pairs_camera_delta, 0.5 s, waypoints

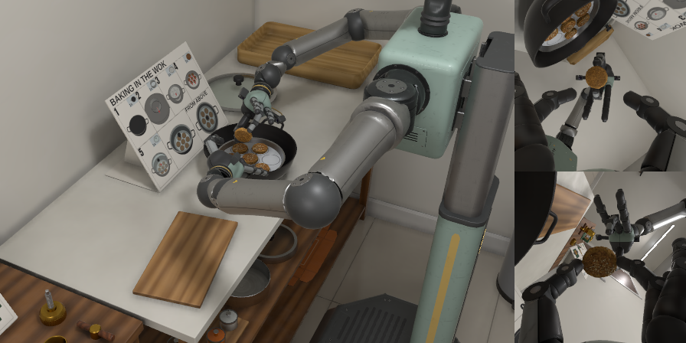R -33 -106 1752, -27 73 -62, 57 -40 -72, 42, tips 0 -32 145, 23 91 138, 0 28 147, -23 91 138. L -67 -53 1669, 13 -42 90, -71 -67 -21, 58, tips 0 38 135, 23 -100 132, 0 -37 137, -23 -101 131. Base. Camera 1150, 1 -81 -59

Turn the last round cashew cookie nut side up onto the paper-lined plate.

R: position x=+33 y=-11 z=+42 rotation rx=+26.7 ry=+22.5 rz=-7.7 grip=-15 thumb thumb_x=+0 thumb_y=+4 thumb_z=-1 index index_x=+0 index_y=+0 index_z=-1 middle middle_x=+0 middle_y=-5 middle_z=-2 ring ring_x=+0 ring_y=+0 ring_z=+0 | L: position x=-15 y=+28 z=-35 rotation rx=-31.7 ry=-5.0 rz=-6.8 grip=+1 thumb thumb_x=+0 thumb_y=+0 thumb_z=-1 index index_x=+0 index_y=-4 index_z=-4 middle middle_x=+0 middle_y=+0 middle_z=+0 ring ring_x=+0 ring_y=-2 ring_z=-2 | base forward=+0 left=+0 turn_left=+0.0
